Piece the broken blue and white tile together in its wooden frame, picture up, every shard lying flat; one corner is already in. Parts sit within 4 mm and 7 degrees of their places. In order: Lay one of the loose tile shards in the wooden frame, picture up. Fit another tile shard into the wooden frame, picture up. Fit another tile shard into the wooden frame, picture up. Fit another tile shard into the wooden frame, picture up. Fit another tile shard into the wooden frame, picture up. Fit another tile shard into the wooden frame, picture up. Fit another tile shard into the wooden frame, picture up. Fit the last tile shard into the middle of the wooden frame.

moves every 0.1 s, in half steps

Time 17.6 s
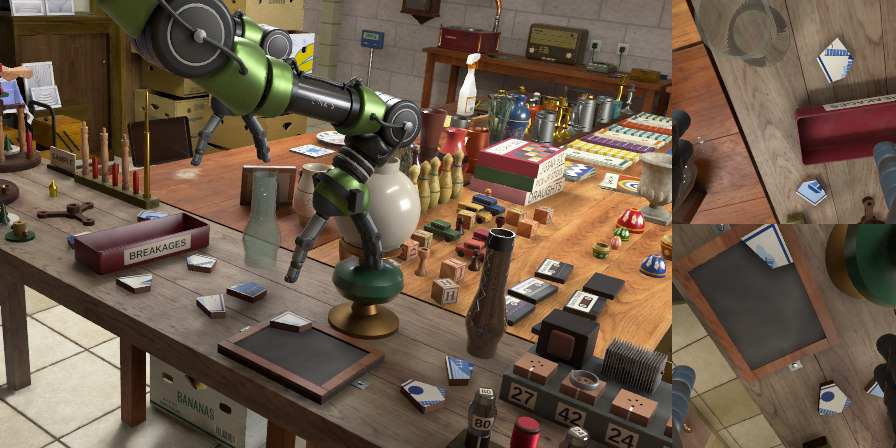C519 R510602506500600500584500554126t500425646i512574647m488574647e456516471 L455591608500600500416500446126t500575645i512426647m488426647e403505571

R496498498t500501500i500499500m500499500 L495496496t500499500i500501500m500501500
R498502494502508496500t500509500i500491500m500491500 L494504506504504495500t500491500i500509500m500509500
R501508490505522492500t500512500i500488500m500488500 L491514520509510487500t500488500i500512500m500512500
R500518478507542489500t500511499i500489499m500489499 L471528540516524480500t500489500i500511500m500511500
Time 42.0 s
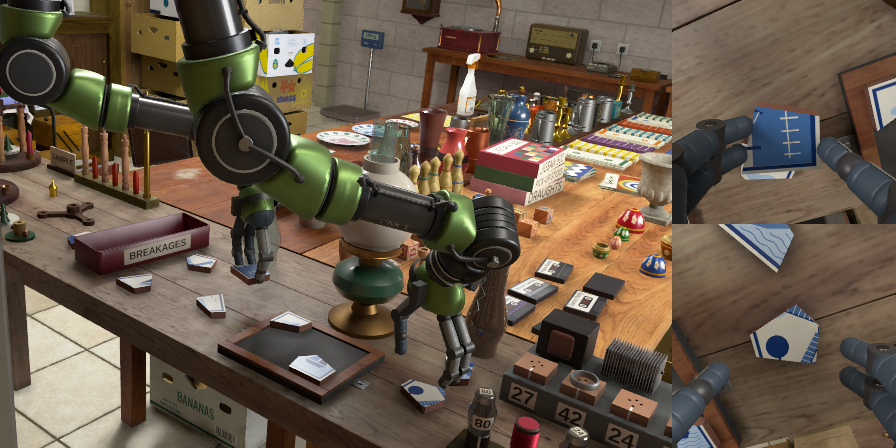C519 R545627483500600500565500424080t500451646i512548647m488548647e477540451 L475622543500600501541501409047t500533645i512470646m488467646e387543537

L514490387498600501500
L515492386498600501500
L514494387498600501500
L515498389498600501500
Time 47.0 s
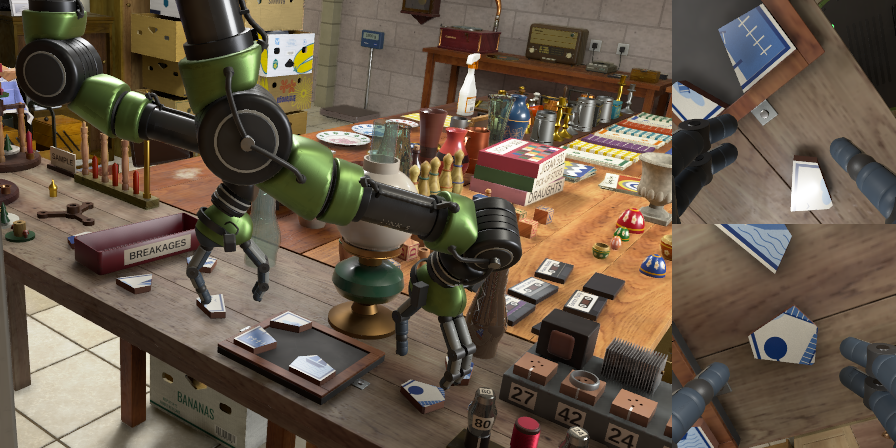C519 R545627483500600500565500424080t500451646i512548647m488548647e478540451 L467626524515599498402515489067t500543646i512459647m488459647e396543538

L400508582512598497500
L384506583513596506500
L370500582512590516500
L363498582514582522500
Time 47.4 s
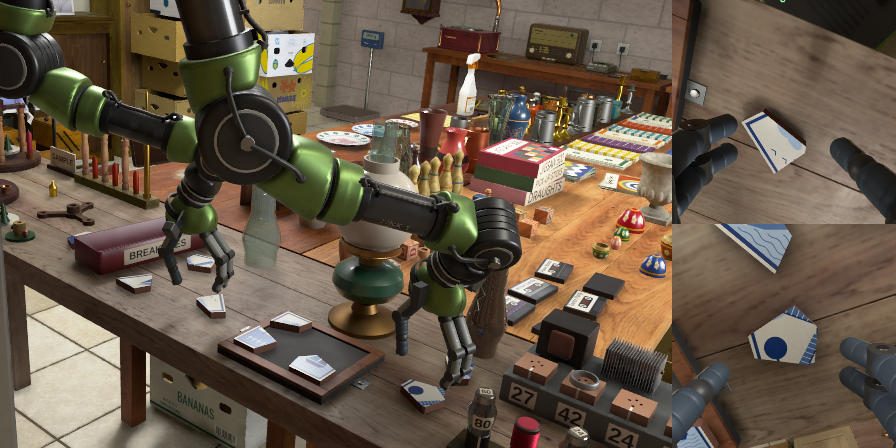C519 R545627483500600500565500424080t500451646i512548647m488548647e478540451 L450627537511599497409512539067t500543646i512459647m488459647e380542540

L362496581512580523500
L367498582510578520500
L383500577507576515500
L399502569505572508500
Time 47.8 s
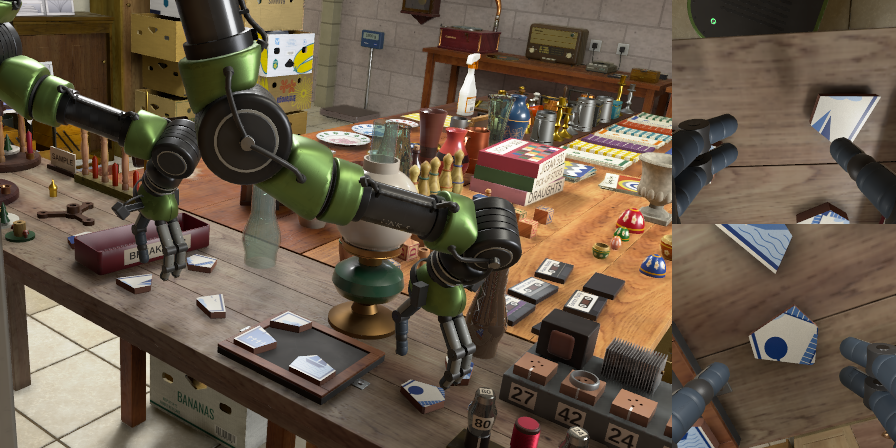C519 R545627483500600500565500424080t500451646i512548647m488548647e478540451 L430626550501600499432501573067t500543646i512459647m488459647e364538540

L424504555504560502500
L445504540503546501500
L468502525502528499500
hold
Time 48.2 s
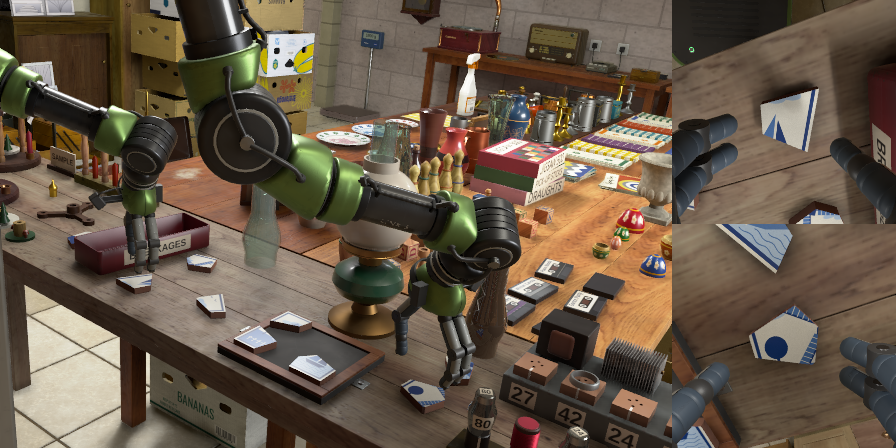C519 R545627483500600500565500424080t500451646i512548647m488548647e478540451 L422627556500600500451500587067t500543646i512459647m488459647e353534537

L493500504
L496500500500502500500
hold
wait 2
R497518499
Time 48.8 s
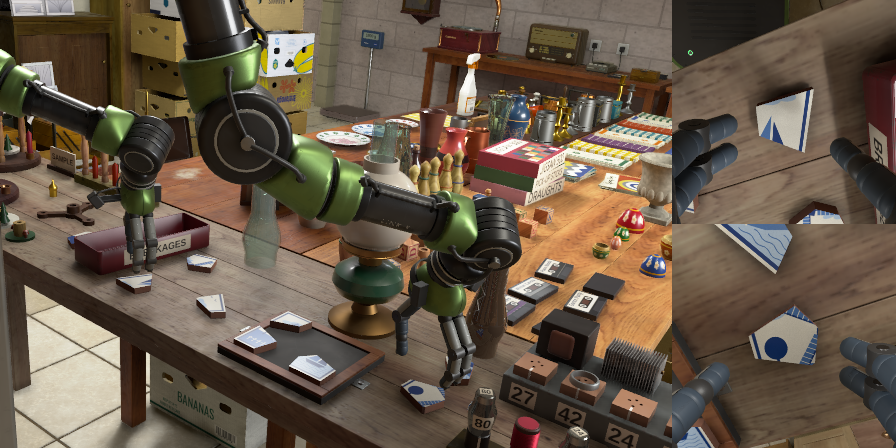C519 R545627483500600500565500424080t500451646i512548647m488548647e478540451 L421627556500600500453500588067t500543646i512459647m488459647e352533536

R498536501
R498552501
R500554500499500498500
R500548500t500503500i500497500m500497500
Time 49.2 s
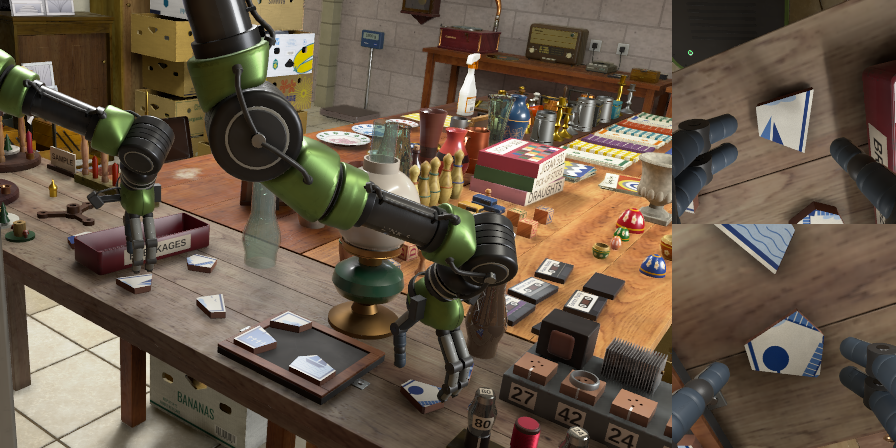C519 R545633483500600500565500424080t500451646i512548647m488548647e481539452 L421627556500600500453500588067t500543646i512459647m488459647e352533536

R497536499t500501500i500498500m500498500
R497522499t500504500i500497500m500497500
Rt500500499i500499500m500499500
Rt500499500i500501500m500501500
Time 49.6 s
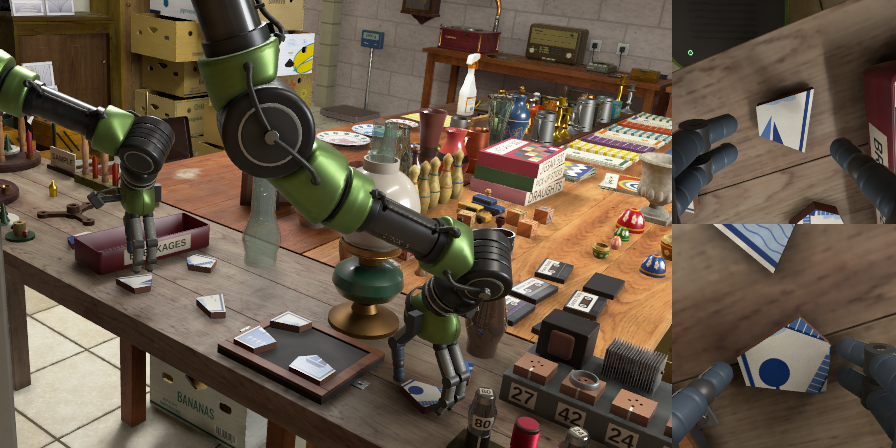C519 R545638483500600500565500424075t500454646i512546647m488546647e484538453 L421627556500600500453500588067t500543646i512459647m488459647e352533536

Rt500504500i500496500m500496500
Rt500505500i500495500m500495500
Rt500505500
Rt500505500i500495500m500495500
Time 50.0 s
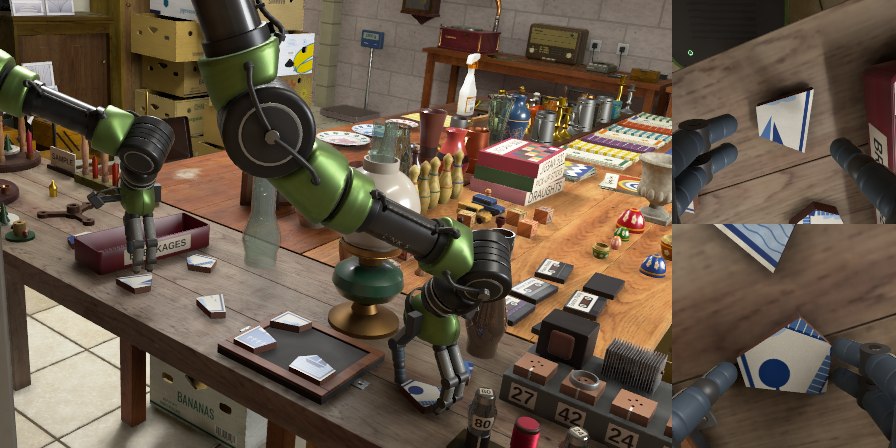C519 R545638483500600500565500424068t500457645i512542647m488542647e484538453 L421627556500600500453500588067t500543646i512459647m488459647e352533536

Rt500505500i500495500m500495500
Rt500505500i500495500m500495500
Rt500499500i500500499m500495500
Rt500499500m500499500
Rt500505500i500497500m500498500
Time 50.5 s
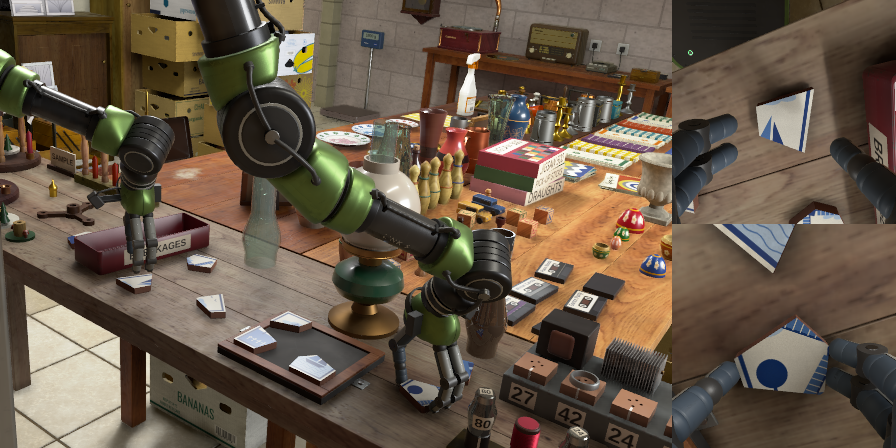C519 R545638483501600500565500424063t500459646i512540646m488537647e484538453 L421627556500600500453500588067t500543646i512459647m488459647e352533536

Rt500511499i500493500m500495499
Rt500514498i500491500m500492499
Rt500512498i500490499
Ri500489499m500490499
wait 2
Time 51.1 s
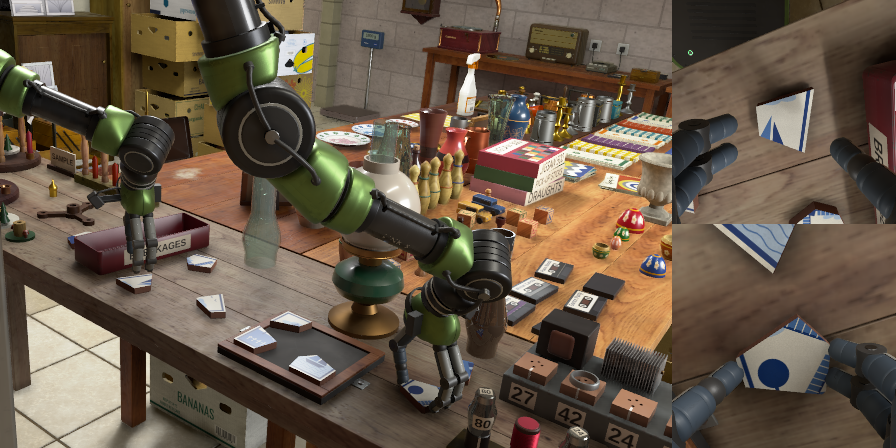C519 R545638483501600500565500424059t500462645i512539647m488537647e484538453 L421627556500600500453500588067t500543646i512459647m488459647e352533536

R499476498
R493452500
R469424503500498500500
R434410508500496500500
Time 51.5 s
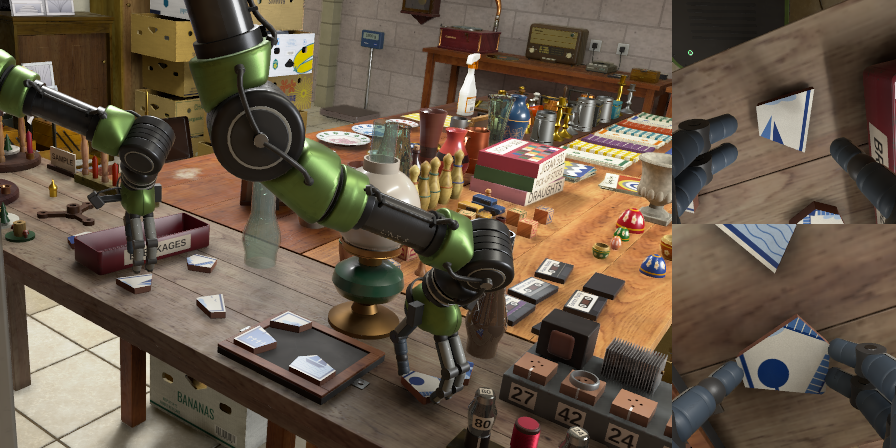C519 R544633483501600500565500424059t500462645i512539647m488537647e480540452 L421627556500600500453500588067t500543646i512459647m488459647e352533536

R391418515500494500500
R355436521498492501500
R333462532498490501500
R326482544501490502500
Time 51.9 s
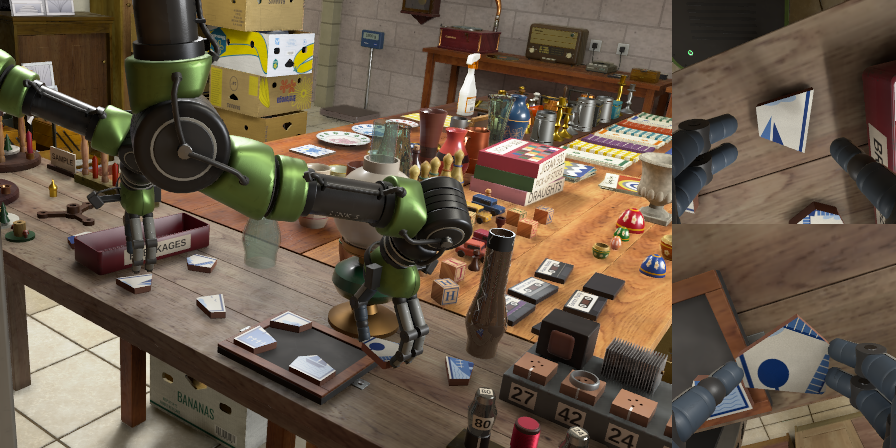C519 R526622486501600499568499426059t500462645i512539647m488537647e459543447 L421627556500600500453500588067t500543646i512459647m488459647e352533536

R333502566501490502500
R346516586501492502500
R369530607501492502500
R391540619
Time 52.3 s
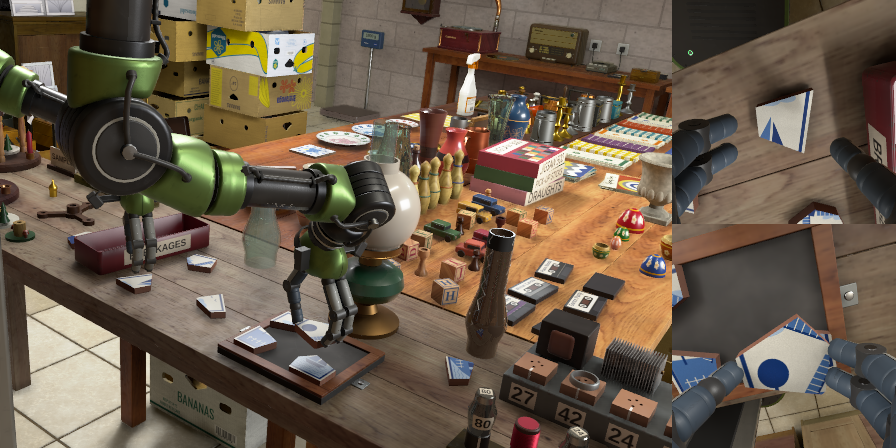C519 R501624498501600499571499430059t500462645i512539647m488537647e446543440 L421627556500600500453500588067t500543646i512459647m488459647e352533536

R419540611503496501500
R442534591
R466522559503498501500
R483512532
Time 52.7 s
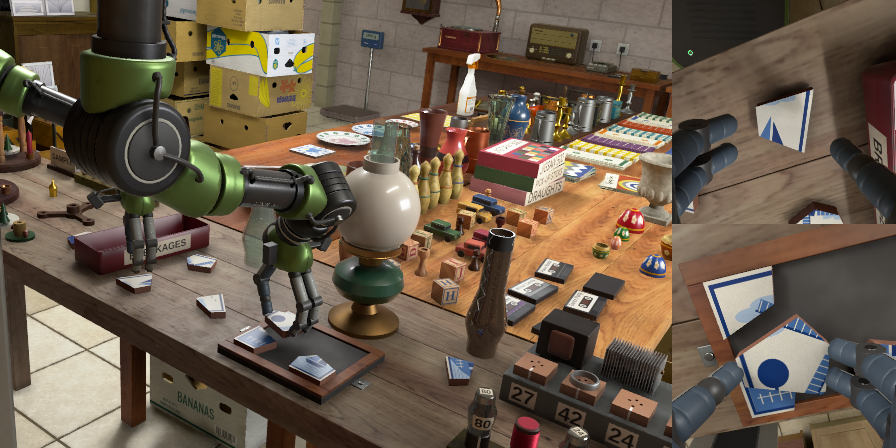C519 R491629513501600499573499431059t500462645i512539647m488537647e450543441 L421627556500600500453500588067t500543646i512459647m488459647e352533536

hold
hold
hold
hold
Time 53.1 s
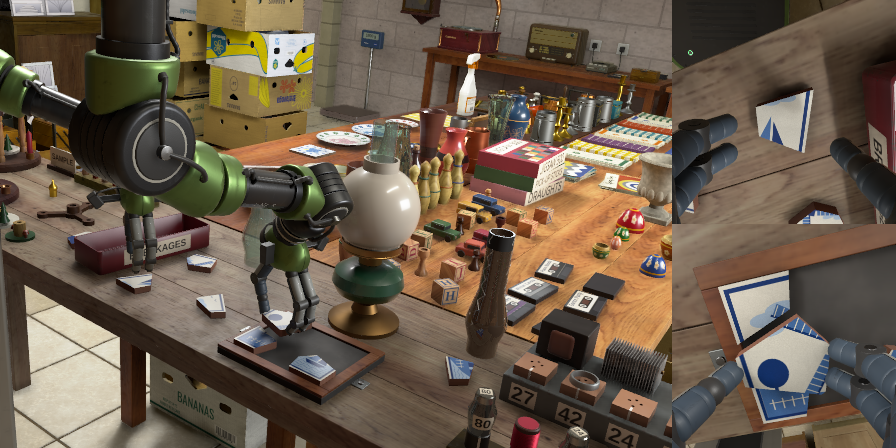C519 R490630515500600500573500431059t500462645i512539647m488537647e451543441 L421627556500600500453500588067t500543646i512459647m488459647e352533536

R500504500
R500510500501500497500
R500520500
R500524500
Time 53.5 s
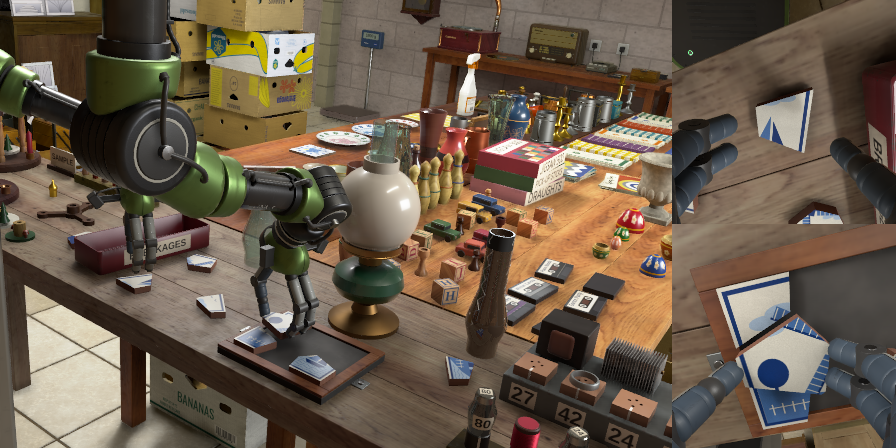C519 R490632515501600500573499431059t500462645i512539647m488537647e451543442 L421627556500600500453500588067t500543646i512459647m488459647e352533536

R500526500
R500522500
R494516502
R492508505
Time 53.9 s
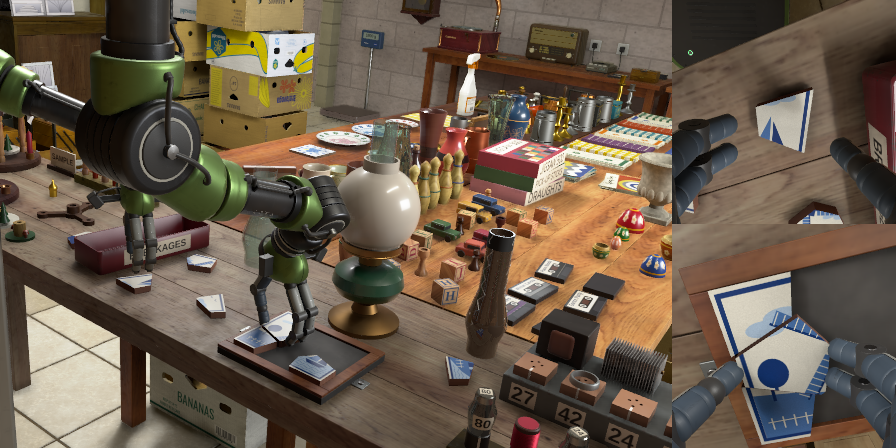C519 R490635515502600500573499431059t500462645i512539647m488537647e452543443 L421627556500600500453500588067t500543646i512459647m488459647e352533536

hold
R495500503t500509499i500492499m500493499
Rt500503500i500497500m500498500
Rt500499500i500501500m500501500
Rt500498500i500502500m500502500
Rt500496500i500503500m500503500
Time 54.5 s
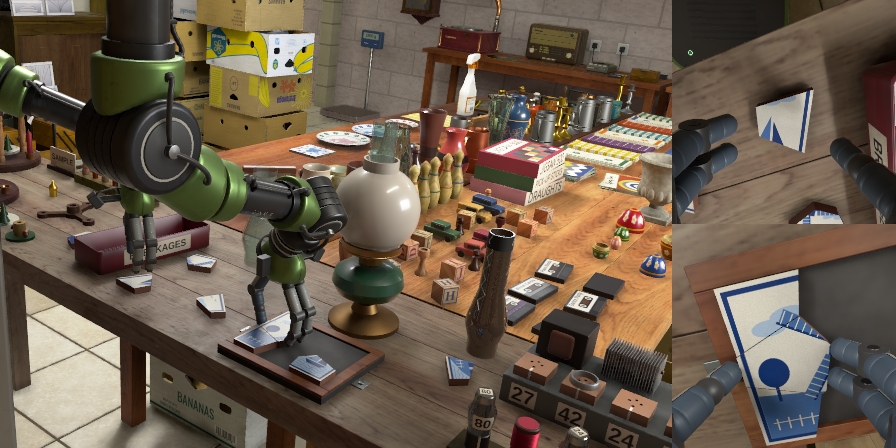C519 R489635516501600500573499431063t500460645i512542647m488539647e452543443 L421627556500600500453500588067t500543646i512459647m488459647e352533536

Rt500496500i500504500m500504500
Rt500496500i500503500m500503500
Ri500501500m500503500
Ri500499500
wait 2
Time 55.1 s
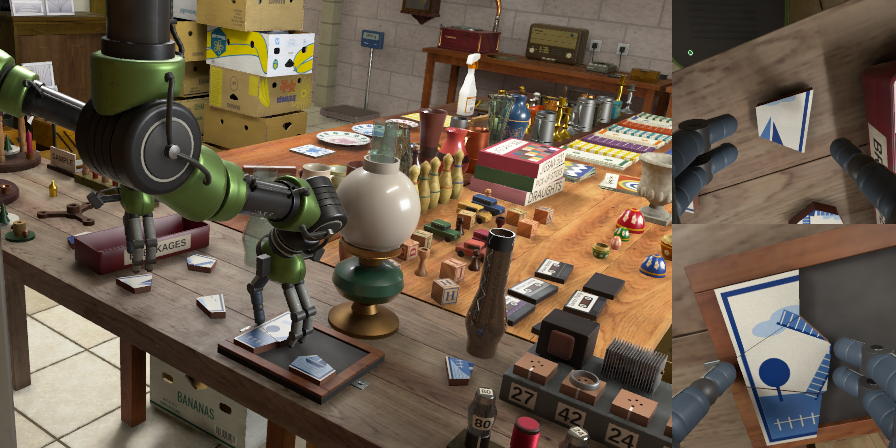C519 R489635516502600500573499431070t500456645i512544647m488543647e452543443 L421627556500600500453500588067t500543646i512459647m488459647e352533536

R497480499
R498458494 L500500500
R502436473499496503500
R511428443499494503500t500496500i500504500m500504500
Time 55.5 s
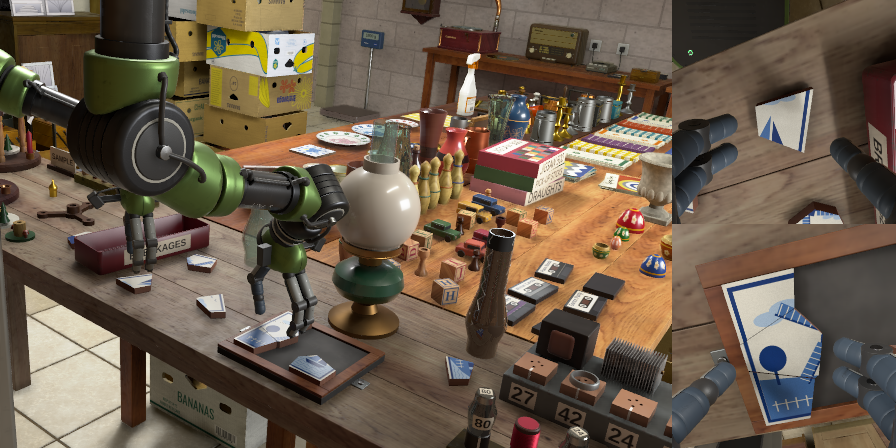C519 R489629514501600500573499432071t500456645i512544647m488543647e450543441 L421627557500600500453500588067t500543646i512459647m488459647e352533536

R531440407499492503500
R555460385
R589474394498510501500t500498500
R619480415498526501500
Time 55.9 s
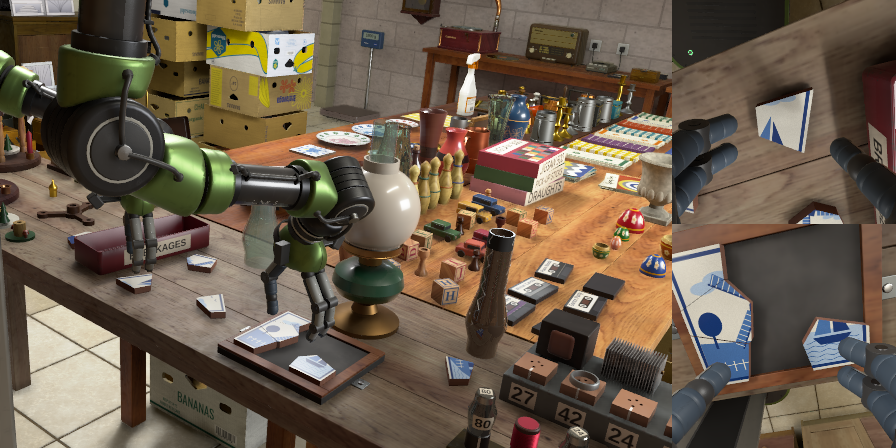C519 R498622499500600501573500432078t500452645i512547647m488547647e444542438 L421627556500600500453500588067t500543646i512459647m488459647e352533536

R646480450497544499500
R659478475499556498500
R666478492499564498500
R665476499499566498500
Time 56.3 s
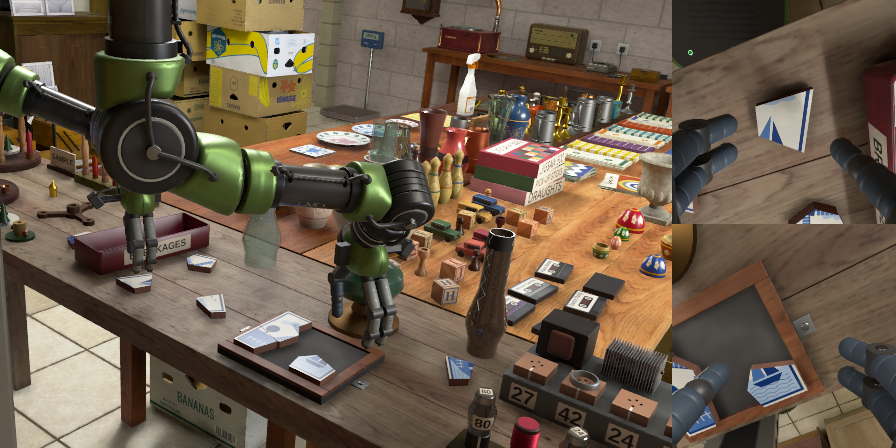C519 R522619495500600500551500414078t500452645i512547647m488547647e452543445 L421627557500600500453500588067t500543646i512459647m488459647e352533536

R656476503499564498500
R641478503499558498500
R614482504499546498500
R585486503499534498500
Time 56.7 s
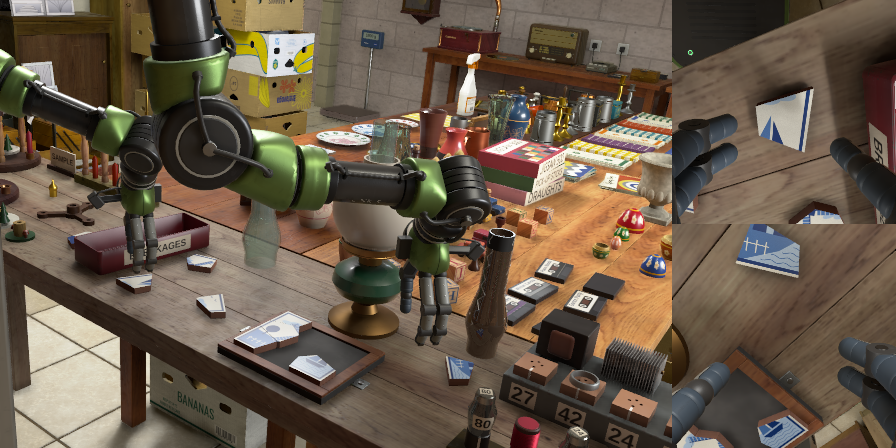C519 R543616495500600500523500403078t500452645i512547647m488547647e467542450 L421627556500600500453500588067t500543646i512459647m488459647e352533536

R550490501500520500500
hold
R509496499502504499500
hold
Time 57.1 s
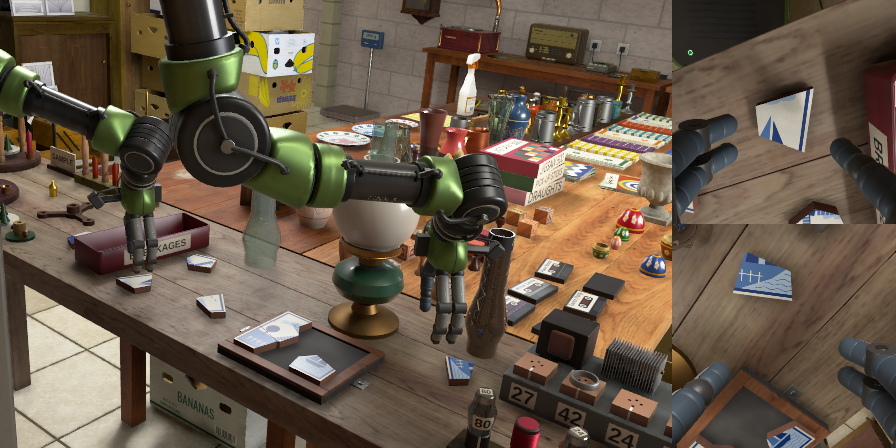C519 R548615496500600500517500401078t500452645i512547647m488547647e472542451 L421627557500600500453500588067t500543646i512459647m488459647e352533536

hold
hold
L499518498
L499538498
L499552498
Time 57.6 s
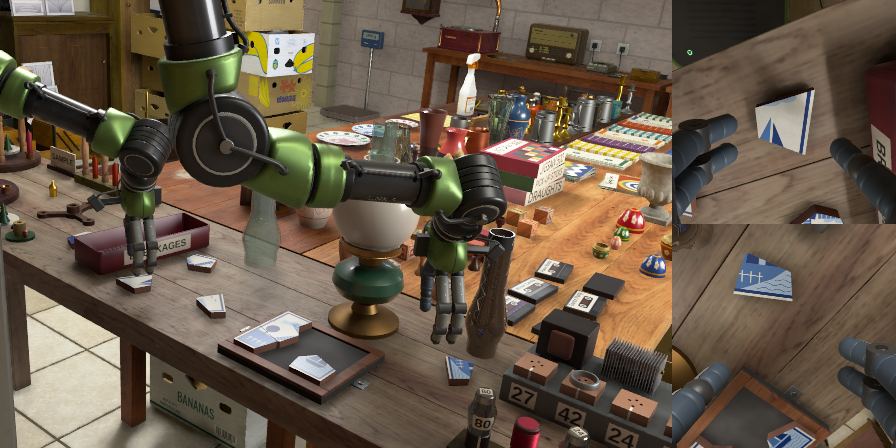C519 R548615496500600500517500401078t500452645i512547647m488547647e471542451 L421629556500600500453500588067t500543646i512459647m488459647e353534536

L499554498
L500546500t500496500i500503500m500503500
L500536500t500498500i500502500m500502500
L497522499t500496500i500503500m500503500
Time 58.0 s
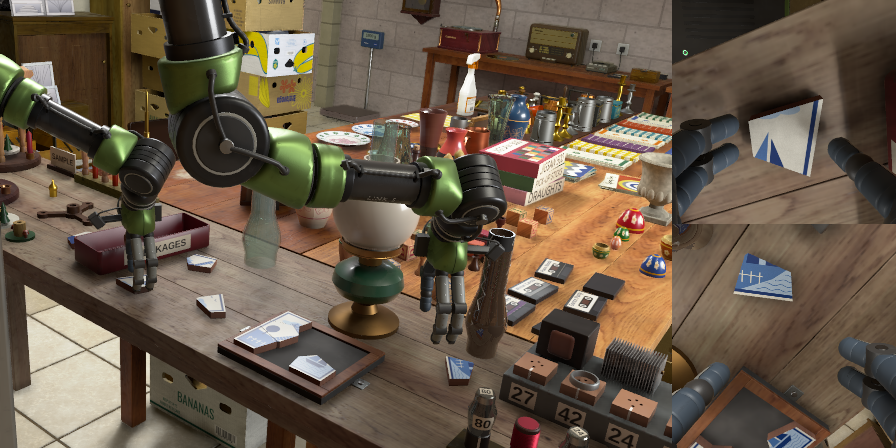C519 R548615496500600500517500401078t500452645i512547647m488547647e471542451 L421637556500600500453500588063t500540646i512460647m488460647e357535536

L499512498t500500499i500501500m500500499
Lt500501500m500499500
Lt500496500i500504500m500504500
Lt500495500i500505500
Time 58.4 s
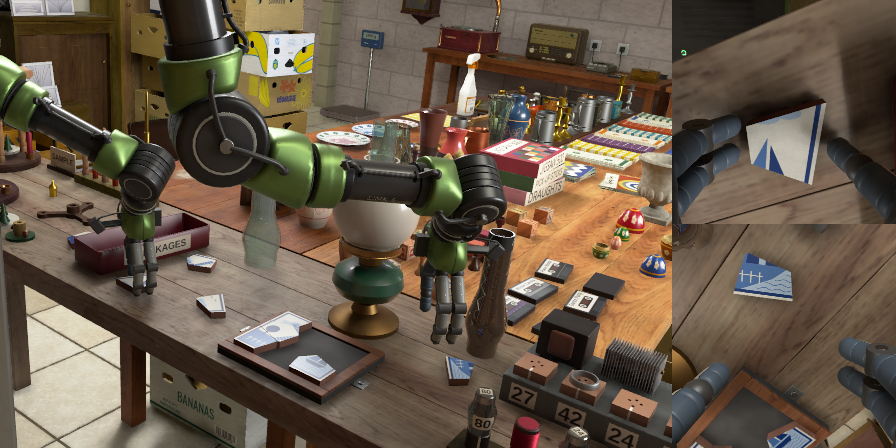C519 R548615496500600500517500401078t500452645i512547647m488547647e471542451 L421639556500600500453500588061t500540646i512462647m488461646e357536536

Lt500495500i500505500m500505500
Lt500495500i500505500m500505500
Lt500495500i500505500m500505500
Lt500495500i500505500m500505500
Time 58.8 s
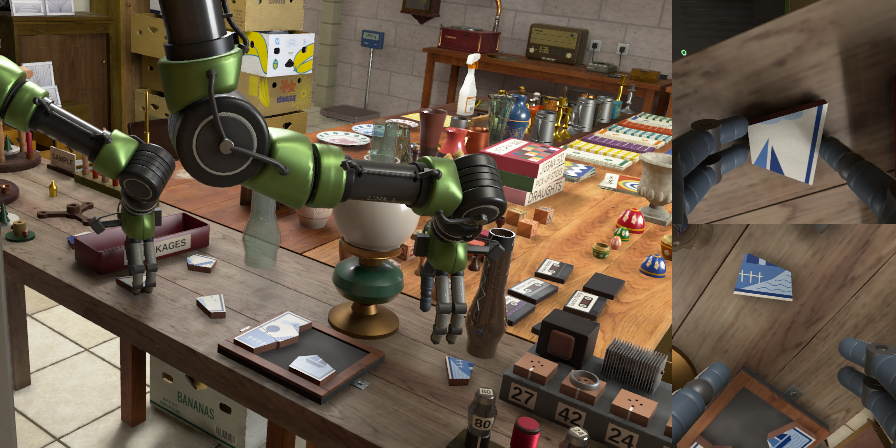C519 R548615496500600500517500401078t500452645i512547647m488547647e471542451 L421639556500600500453500588050t500533646i512467647m488467647e357536536

Lt500501500i500501500m500505500
Lt500501500m500505500
Lt500496499i500503499m500501500
Lt500490498i500506499m500503499
Lt500486497i500508498m500505498
